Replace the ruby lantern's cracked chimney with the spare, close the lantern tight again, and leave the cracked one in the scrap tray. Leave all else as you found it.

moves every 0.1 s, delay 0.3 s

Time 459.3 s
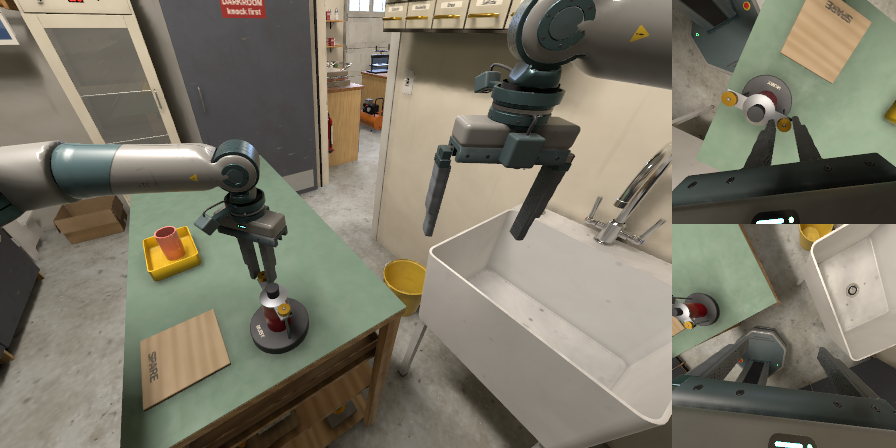C536 R555567333500600500600500493128e630514296 L460613350500600500403500525032e379541323

L500499499500429500500
L500499499500429500500
L500499499501429500500
L500499499501429500500e500494499
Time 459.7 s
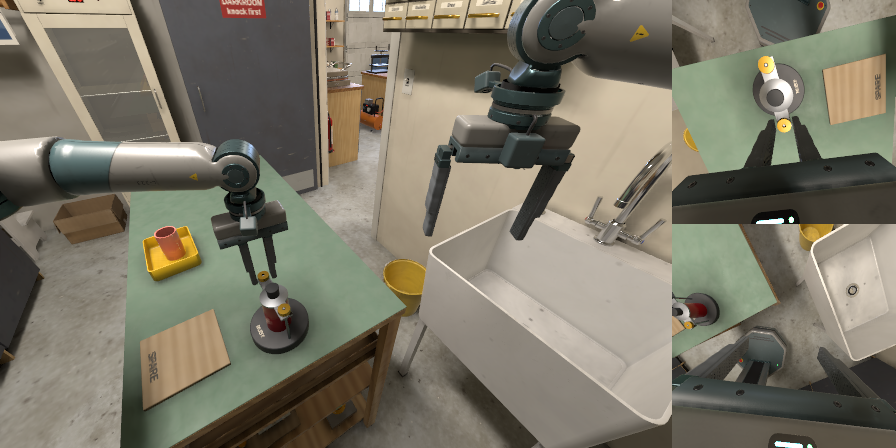C536 R555567333500600500600500493128e630514296 L460613350500600500423500437032e380538323

L500499499501429500500
L500499499500429499500
L500499499500429500500e502493500
L500498499500429500500
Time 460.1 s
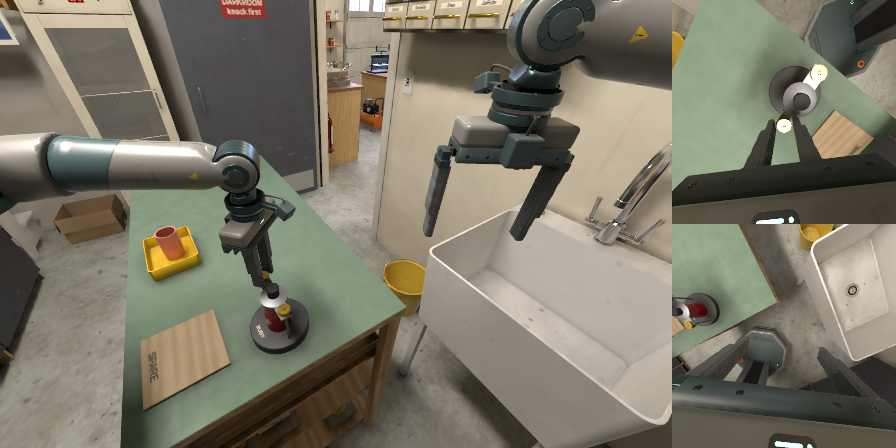C536 R555567333500600500600500493128e630514296 L460613351500600500495500400032e380536322

L500498499500429500500
L500499498500429500500e502494500
L500499499500429500500
L500499499500430500500e504491500
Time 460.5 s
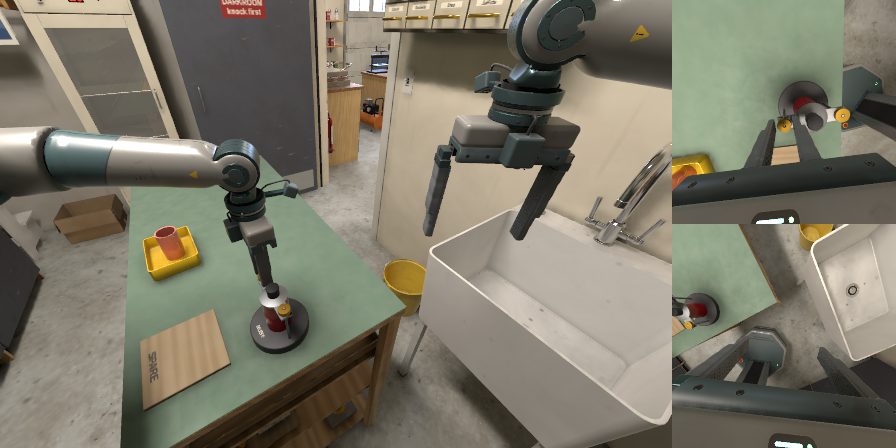C536 R555567333500600500600500493128e630514296 L460613351500600500571500429032e381534322

L500499499500430500500
L500499499500429500500
L500499499500429501500e504490500
L500499499500429501500
